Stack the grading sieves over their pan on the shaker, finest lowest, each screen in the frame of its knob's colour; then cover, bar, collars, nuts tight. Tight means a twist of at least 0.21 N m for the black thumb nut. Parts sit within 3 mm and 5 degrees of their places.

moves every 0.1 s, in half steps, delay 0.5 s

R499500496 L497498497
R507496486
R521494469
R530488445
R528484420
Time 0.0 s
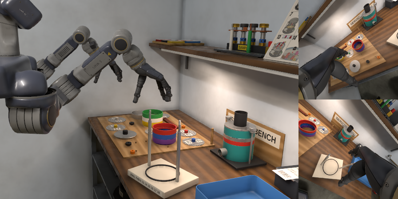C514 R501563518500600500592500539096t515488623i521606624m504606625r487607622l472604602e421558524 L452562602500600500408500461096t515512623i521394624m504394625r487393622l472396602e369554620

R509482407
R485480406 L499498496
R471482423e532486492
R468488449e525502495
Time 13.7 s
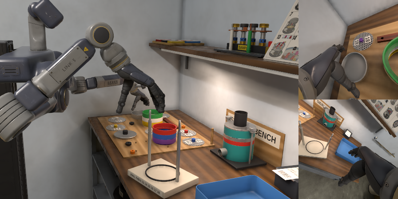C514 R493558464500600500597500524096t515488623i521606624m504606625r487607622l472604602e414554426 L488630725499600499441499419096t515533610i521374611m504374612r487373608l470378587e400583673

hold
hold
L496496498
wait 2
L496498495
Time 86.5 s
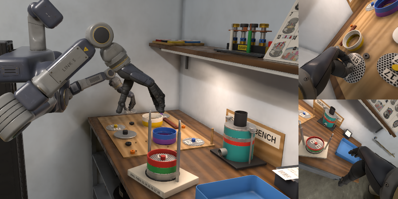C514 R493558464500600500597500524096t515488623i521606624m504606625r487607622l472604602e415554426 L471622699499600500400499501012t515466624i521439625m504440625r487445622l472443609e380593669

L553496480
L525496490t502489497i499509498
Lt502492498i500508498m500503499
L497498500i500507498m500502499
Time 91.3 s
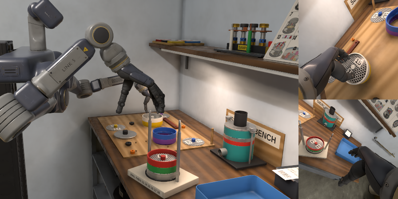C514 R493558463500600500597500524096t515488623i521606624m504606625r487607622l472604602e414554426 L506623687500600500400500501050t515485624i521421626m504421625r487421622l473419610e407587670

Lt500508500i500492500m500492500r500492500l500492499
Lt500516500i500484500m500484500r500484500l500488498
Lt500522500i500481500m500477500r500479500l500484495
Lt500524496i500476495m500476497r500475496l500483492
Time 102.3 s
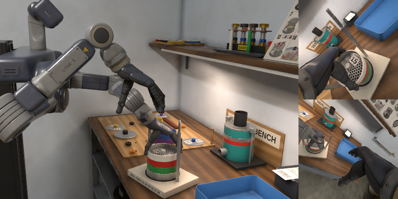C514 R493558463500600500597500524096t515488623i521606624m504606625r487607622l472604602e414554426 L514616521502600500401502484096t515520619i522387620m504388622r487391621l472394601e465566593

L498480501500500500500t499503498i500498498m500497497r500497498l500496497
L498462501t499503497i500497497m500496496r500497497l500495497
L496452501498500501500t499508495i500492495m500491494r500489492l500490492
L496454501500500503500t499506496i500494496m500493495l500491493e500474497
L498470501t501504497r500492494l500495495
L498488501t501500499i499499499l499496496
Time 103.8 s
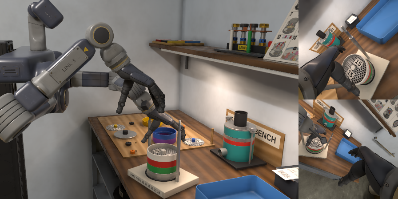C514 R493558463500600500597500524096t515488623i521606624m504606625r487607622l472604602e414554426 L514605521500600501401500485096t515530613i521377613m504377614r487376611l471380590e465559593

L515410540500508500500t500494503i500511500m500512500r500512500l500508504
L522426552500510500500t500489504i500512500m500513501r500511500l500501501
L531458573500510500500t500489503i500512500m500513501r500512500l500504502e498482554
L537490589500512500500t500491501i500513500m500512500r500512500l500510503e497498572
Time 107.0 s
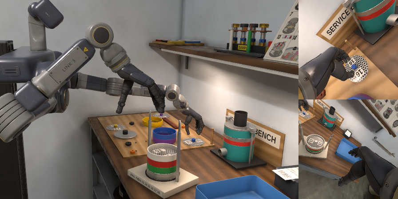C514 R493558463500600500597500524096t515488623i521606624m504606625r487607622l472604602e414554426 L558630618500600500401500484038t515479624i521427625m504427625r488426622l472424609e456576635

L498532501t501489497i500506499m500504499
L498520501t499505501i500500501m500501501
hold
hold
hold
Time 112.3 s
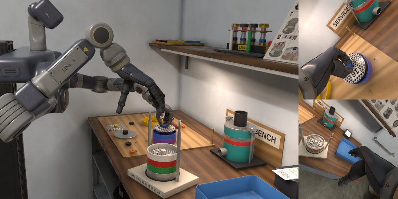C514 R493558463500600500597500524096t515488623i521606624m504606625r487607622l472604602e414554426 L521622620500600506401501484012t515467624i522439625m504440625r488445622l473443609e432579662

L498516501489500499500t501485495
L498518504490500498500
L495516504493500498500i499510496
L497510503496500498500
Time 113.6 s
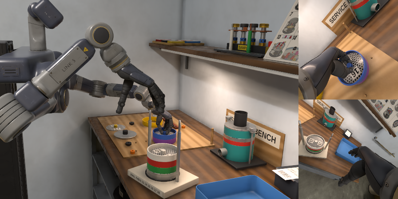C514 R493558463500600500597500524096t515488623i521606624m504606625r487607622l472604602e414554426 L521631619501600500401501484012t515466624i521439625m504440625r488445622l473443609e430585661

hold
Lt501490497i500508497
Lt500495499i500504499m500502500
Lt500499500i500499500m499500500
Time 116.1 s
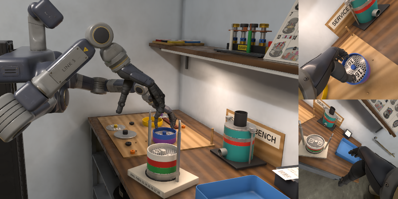C514 R493558463500600500597500524096t515488623i521606624m504606625r487607622l472604602e414554426 L521623619500600500401500484074t515498625i521408626m504408626r488408622l472407608e431581662

L500524500
L499530498i500499499
L499532498
L498530501e499510496
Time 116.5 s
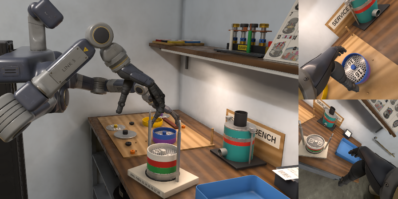C514 R493558463500600500597500524096t515488623i521606624m504606625r487607622l472604602e414554426 L521623619500600500401500484096t515526616i521383616m504379616r488382614l472383592e431581662

L498524501e499506498
L498514501
hold
hold
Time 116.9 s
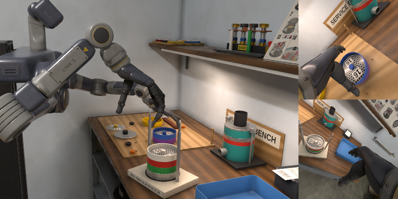C514 R493558463500600500597500524096t515488623i521606624m504606625r487607622l472604602e414554426 L521628619500600500401500484096t515530613i521377613m504376614r487376610l471381590e431583661

hold
hold
Lt500493504i500509506m500508506r500508506l501504505
Lt500488507i500512508m500512508r500511508l501508507
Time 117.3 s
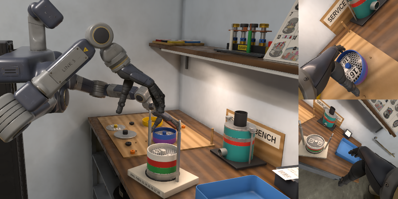C514 R493558463500600500597500524096t515488623i521606624m504606625r487607622l472604602e414554426 L521633619500600500401500484096t515530613i521377613m504376614r487376610l471381590e430585661

Lt500489506i500512508m500512508r500512508l500509508
Lt500498502i500505504m500502502r500505503l500505504
Lt501494502i499505501m500500498
Lt501481506i499512503m500503498
Lt501472508i499516504m500507500
Lm500508501
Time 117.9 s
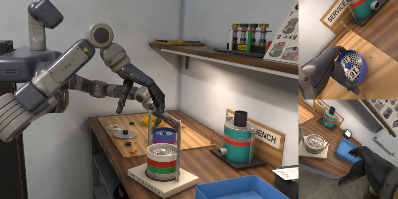C514 R493558463500600500597500524096t515488623i521606624m504606625r487607622l472604602e414554426 L521633619500600500401500484096t515525616i521384618m504383619r487383615l472385594e430585661

Lt500471506i499519506m500512504r500504502l500504503
Lt500470506i499521507m500514505r500505503l500505504
Lr500507503
L496498501r500505502
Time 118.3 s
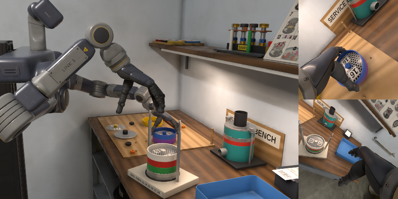C514 R493558463500600500597500524096t515488623i521606624m504606625r487607622l472604602e414554426 L521633619501600500401501484096t515520619i521386619m504386620r487388618l472390598e430585661

L496496501
L498490501
L498476501t498471506m501512502r501505501
L500462497
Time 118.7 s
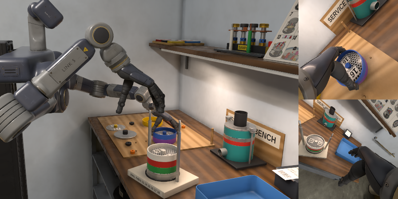C514 R493558463500600500597500524096t515488623i521606624m504606625r487607622l472604602e414554426 L521633619501600500401501484096t515519619i521386619m503387621r487389620l472394601e430585661

L512458483500496500500
L525462464500492500500t496471505m501513502
L540466441500490500500e564472455
L550468422500488500500e576468438
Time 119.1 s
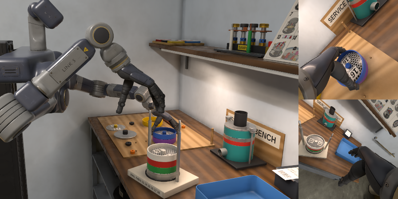C514 R493558463500600500597500524096t515488623i521606624m504606625r487607622l472604602e414554426 L521632619500600500401500484096t517519619i521386620m503387622r487390620l472395602e430584661

L550468412500486500500e575472425
L543466410502486499500e569470420
L536464408502488499500t496473505m501515503e559468418
L530462408500490500500e551472411
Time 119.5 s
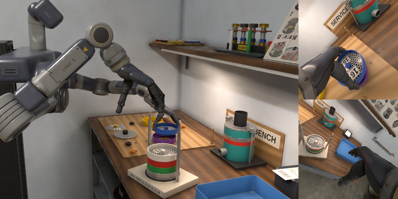C514 R493558463500600500597500524096t515488623i521606624m504606625r487607622l472604602e414554426 L525624613500600500402500480096t516518620i521386619m504387622r487390620l472395602e440579656

L521462405499494498500e543474413
L511462403500496497500e535470414
L501462403t496474504r502506502
L491462404
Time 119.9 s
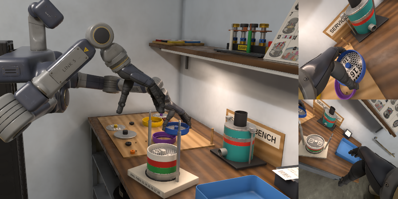C514 R493558463500600500597500524096t515488623i521606624m504606625r487607622l472604602e414554426 L535618596500600500404500471096t516518620i521385619m504386622r487389620l472395602e452574643

L479462406500502500500
L471462408500506500500
L462466410500508500500r501508502e503478443
L453470412499510498500e502476449
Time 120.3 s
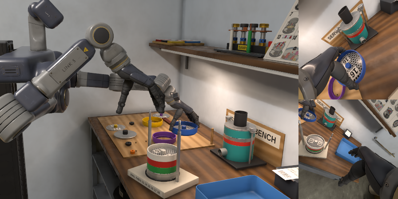C514 R493558463500600500597500524096t515488623i521606624m504606625r487607622l472604602e414554426 L541610575500600500406500465096t515518620i521386619m504387622r487389620l472395602e462568624

L443480415499512498500
L437490417500514500500
L432506421500514500500
L432516429500514500500t496476504m501516502
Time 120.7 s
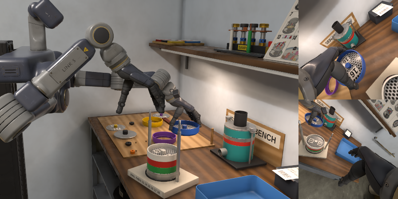C514 R493558463500600500597500524096t515488623i521606624m504606625r487607622l472604602e414554426 L538602553500600500406500467096t515518620i522385619m504386622r488389620l472395602e465563607

L445522449498512501500
L463522468498508501500
L481514487500504500500
L493502498
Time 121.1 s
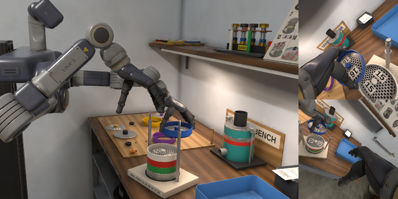C514 R493558463500600500597500524096t515488623i521606624m504606625r487607622l472604602e414554426 L526598534501600500403501476096t515518620i522385619m504386622r487389620l472395602e465560597

hold
hold
Lt496477504i498522506m501516503
hold
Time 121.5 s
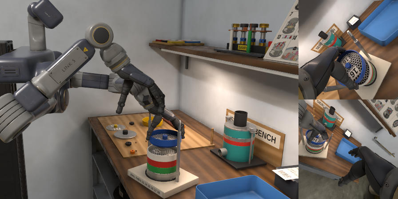C514 R493558463500600500597500524096t515488623i521606624m504606625r487607622l472604602e414554426 L515602521500600500401500484096t515518620i522385619m504387622r487389620l472395602e465564592

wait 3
L497498503
hold
Lt496478504m501517503
hold
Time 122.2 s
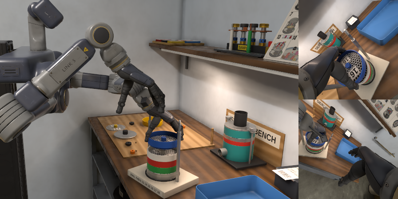C514 R493558463500600500597500524096t515488623i521606624m504606625r487607622l472604602e414554426 L514603521501600500401500485096t515518620i522386619m504387622r487389620l472395602e465564592

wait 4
L497504503503500500500e501490492
L496510501507500499500e498494488
L496512501510500500500
L494514502510500500500
L497514503t497478504r502508503
L498514501
L499512498
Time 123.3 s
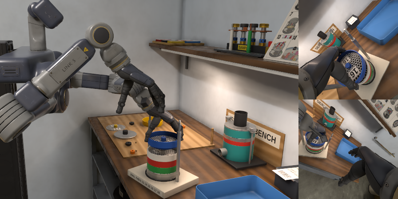C514 R493558463500600500597500524096t515488623i521606624m504606625r487607622l472604602e414554426 L514604521500600501401500484096t515518620i522386619m504387622r488390620l472395602e465563592

L496506495r501511503
L496504498492500499500
L497504505485500497500
L497502505487500497500
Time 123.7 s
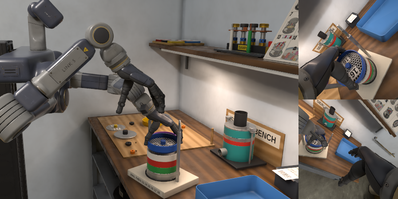C514 R493558463500600500597500524096t515488623i521606624m504606625r487607622l472604602e414554426 L514607521501600507401502485096t515518620i522386619m504387622r488390620l472395602e464564589

hold
L497500500
L497502500
hold
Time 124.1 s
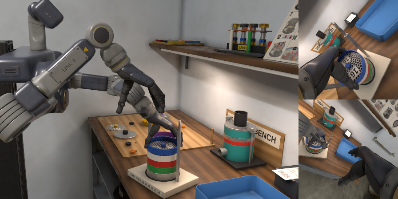C514 R493558463500600500597500524096t515488623i521606624m504606625r487607622l472604602e414554426 L514610520501600503401502484096t515518620i522386619m504387622r487390620l472395602e464567592

hold
hold
Lt500489503i499511504m501509502r501505502
Lt499500500i500500501m500500501r500500501
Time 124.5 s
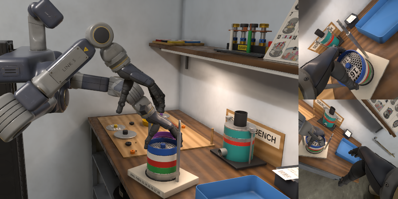C514 R493558463500600500597500524096t515488623i521606624m504606625r487607622l472604602e414554426 L514610520502600499401502484096t515518620i522386619m504387622r487390620l472395602e464568592

L498500501t499501499i500499499m500499499r500499499l500498499
L498498501t499503498i500499498m500498498r500498498l500497498
L497480503t501503498i500498498m500497497r500497498l500496497
L497460503500500503500t504507495i499493494m500493494r500490493l500490492
L497452503t498507496i499493495m500492494r500492494e502468493
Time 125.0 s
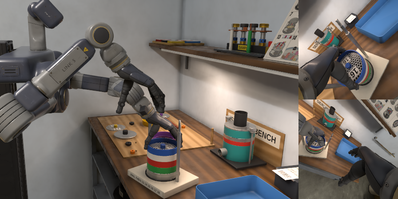C514 R493558463500600500597500524096t515488623i521606624m504606625r487607622l472604602e414554426 L514610520502600500401502484096t517519620i522385619m504387622r487389620l472395602e464568592

L498454501501500502500t495505496i499496497r500494495
L498470501t497502498r500496496l500496496
Lt500501499l499496496
hold
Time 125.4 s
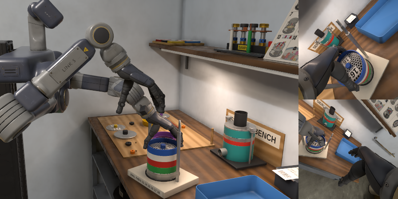C514 R493558463500600500597500524096t515488623i521606624m504606625r487607622l472604602e414554426 L514609520502600499401502484096t516522618i522383617m504384620r487387619l472393601e464567592

hold
hold
L493472511500506500500t500494504i500509506m500509506r500507506l500508506
L490444519500510500500t500488508i500512509m500513509r500511508l500511508
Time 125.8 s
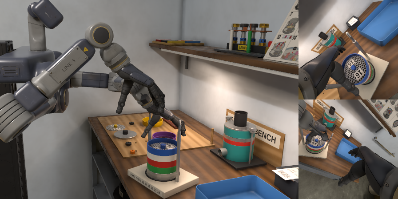C514 R493558463500600500597500524096t515488623i521606624m504606625r487607622l472604602e414554426 L514600520500600500401500484096t514530613i521377613m504376614r487377611l473386595e465562591

L486422530500516500500i500512508m500512508r500512508l500511508
L482410541500520500500t501493504i500513507m500513506r500512506l500510506
L478416552500526500500t501495502i500515504m500513503r500512504l500510505e501464561
L474434563500532500500t500488504i500513503m500512502r500511502e498476577
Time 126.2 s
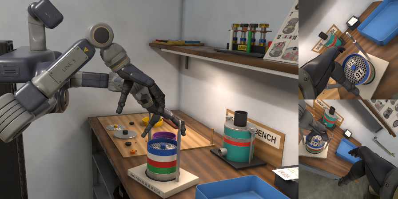C514 R493558463500600500597500524096t515488623i521606624m504606625r487607622l472604602e414554426 L514598521500600500401500486096t515528614i521379614m504378616r487378612l472387596e465561592

L470466571498536501500t500488503i500509500m500512500r500512501l500509503e492502594
L467496576498538501500t500490502i500512500m500512500r500512500l500511502
L465516580501538502500i500512500m500511500r500512500l500512501
L465528583501536502500t500489500i500513500m500512500r500511500l500511500
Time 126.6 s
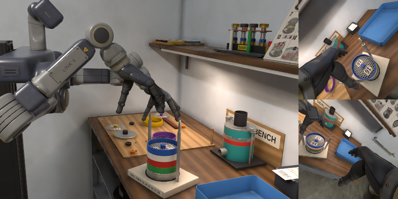C514 R493558463500600500597500524096t515488623i521606624m504606625r487607622l472604602e414554426 L510580529500600500400500501096t515517621i521397625m504396625r487394621l473404606e465554603

L465536586500536500500t500487500i500512500m500512500r500512500l500503499
L463536590500536500500t500488500i500510500m500512500r500512500l500503500e448556597
L460536593500536500500t500488500i500505500m500505500r500505500e435556595
L459536596500536500500t500488500i500503500m500504500r500505500e428558583
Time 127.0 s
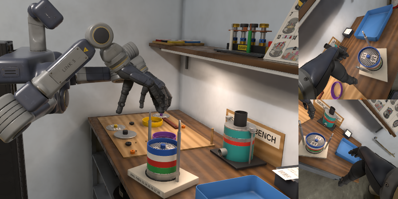C514 R493558463500600500597500524096t515488623i521606624m504606625r487607622l472604602e414554426 L504578546500600500404500530077t515504624i521413625m504411625r487410622l473418610e462558625

L461538594501532502500t500497500i500503500e424560571
L461538594501530502500t501488498i500509499m500506499e421560558
L461538594501528502500t500499500i501500500m500501500e415554551
L459538596501526502500t500488498i500504499m500502499e413550543
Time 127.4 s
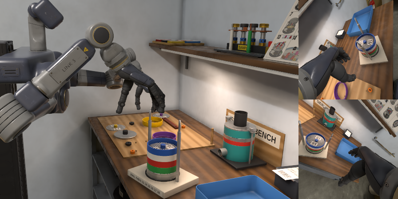C514 R493558463500600500597500524096t515488623i521606624m504606625r487607622l472604602e414554426 L496586565501600500416501555049t515489624i521425625m504425626r487423622l473424609e450571646

L459538596500524500500t499502501i500496501m500497501e413544533
L461538594500522500500m500498500
L461538594501520502500
L461538594501516502500
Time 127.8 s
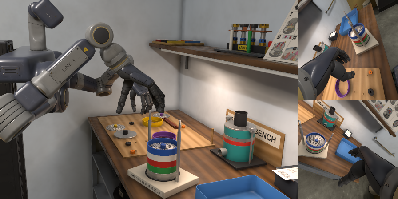C514 R493558463500600500597500524096t515488623i521606624m504606625r487607622l472604602e414554426 L487594586500600500431500573033t516478624i521431625m504429625r487426622l473424610e432584660

L461536594500514500500
L461536594500512500500e430520503
L461538594503510500500
L461538594503508500500
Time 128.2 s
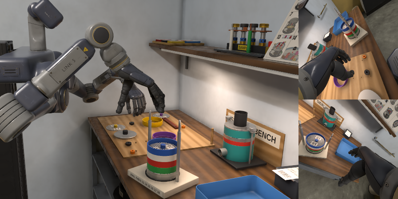C514 R493558463500600500597500524096t515488623i521606624m504606625r487607622l472604602e414554426 L479602604500600499443501582036t515479624i521428626m504427625r487426622l473424610e417592665

L461538594501506502500
L461538594e452506495
L461538594e453498500
L461538594e450482508
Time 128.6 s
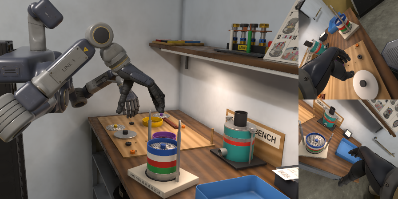C514 R493558463500600500597500524096t515488623i521606624m504606625r487607622l472604602e414554426 L471610625500600499451501587038t515480625i521427626m504427625r487426622l473424610e400599666

L461538591502498499500e457480507
L463538587502494499500e467490501
L471532568
L481526546501496502500
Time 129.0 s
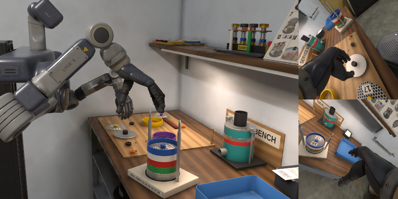C514 R493558463500600500597500524096t515488623i521606624m504606625r487607622l472604602e414554426 L462619646500600499454500589038t515480625i521427626m504427625r487426622l473424610e388602664

L491514523
hold
L497498500
hold
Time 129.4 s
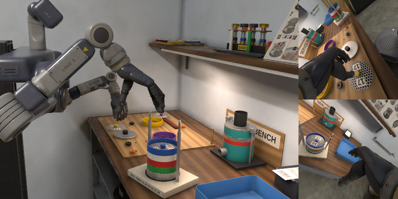C514 R492558464500600500597500524096t515488623i521606624m504606625r487607622l472604602e414554426 L454628666500600500452501588038t515480625i521427626m504427625r487426622l473424610e378599665

hold
hold
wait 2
L500500497
hold
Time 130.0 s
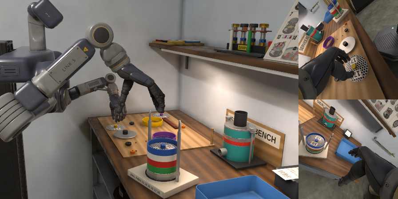C514 R493558463500600500597500524096t515488623i521606624m504606625r487607622l472604602e414554426 L453630670500600500451500587038t515480625i521427626m504427625r487426622l473424610e377599665

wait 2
L500516497t500497499i500503499r500503500l500503500
L501534494t501490499i500506499m500502500
L500540497t500497500i500503500m500501500
L499534498499500498500t501491498i500505499m500503499
L499520498t500503500i500498500m500502500
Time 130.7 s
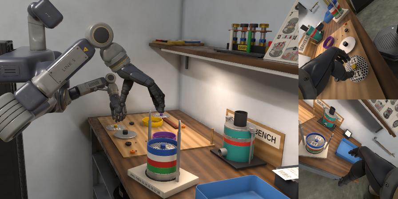C514 R493558463500600500597500524096t515488623i521606624m504606625r487607622l472604602e414554426 L453630670500600500451500587038t515480625i521427626m504427625r487426622l473424610e377600664

hold
hold
hold
hold
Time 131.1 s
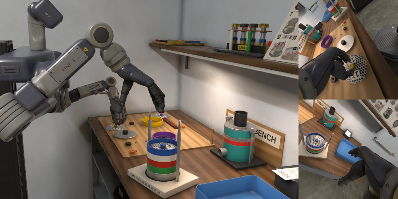C514 R493558463500600500597500524096t515488623i521606624m504606625r487607622l472604602e414554426 L453636670500600500451500587029t515474624i521432625m504428625r487429622l473427610e377602663

L497500503t500493500i500508500m500508500r500509500l500507500
L495500504t500499500i500501500m499500500r500505500l500505500
Lt501490498i500504499m500502499r500505500l500505500
Lt500497500i500505500m500505500r500505500l500506500
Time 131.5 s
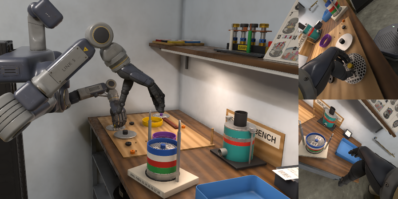C514 R493558463500600500597500524096t515488623i521606624m504606625r487607622l472604602e414554426 L453639669500600500451500587031t515476624i521430625m504430625r487429622l473427610e377604662

Li500503501m500504501
Lt499500501i500503500m500504500
Lt499498501i500504500m500504500
Lt500497501
L497498500t500498500i500501500m500500499r500503500l500503500
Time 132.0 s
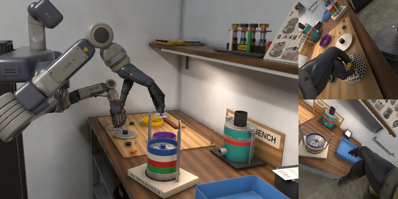C514 R493558463500600500597500524096t515488623i521606624m504606625r487607622l472604602e414554426 L453639670500600500451500587024t515472624i521433625m504432625r487435622l473433610e377604662

L497496500t501491497i500504498m500501499
L498494501t502486495i500507497m500502499
L500488500t501489496
L499476498t501488496i499509497m500503499e498486510
